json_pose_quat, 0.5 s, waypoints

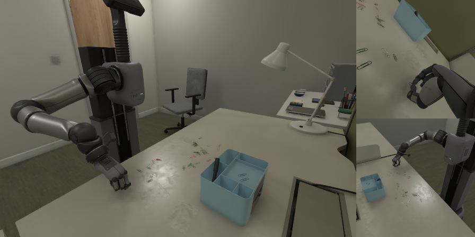R 397 -354 16, 4 8 -100, 100 -1 4, 0, tips 14 30 90, 16 46 91, 5 37 55, -8 34 50. Camera 774 -589 396, -53 77 -35, 83 56 -2
{"arm": {"position": [0.397, -0.354, 0.016], "rotation": [0.015, -0.708, -0.705, -0.043], "gripper": 0.000, "thumb": [0.014, 0.030, 0.090], "index": [0.016, 0.046, 0.091], "middle": [0.005, 0.037, 0.055], "ring": [-0.008, 0.034, 0.050]}}

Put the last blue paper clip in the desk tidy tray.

{"arm": {"position": [0.397, -0.354, 0.023], "rotation": [0.015, -0.708, -0.704, -0.043], "thumb": [0.015, 0.034, 0.089], "index": [0.016, 0.042, 0.090], "middle": [0.005, 0.037, 0.054], "ring": [-0.008, 0.035, 0.048]}}
